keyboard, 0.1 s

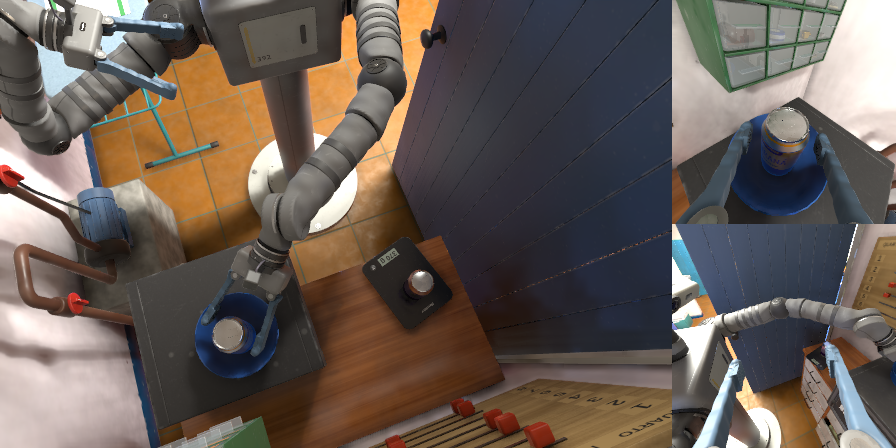R -287 667 510, 91 40 0, 5 -12 -99, 124. L -192 864 54, -43 50 -75, -87 0 49, 95. Camera 1255, 0 96 30, 100 0 0

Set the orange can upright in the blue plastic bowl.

L> d6 r17 w11
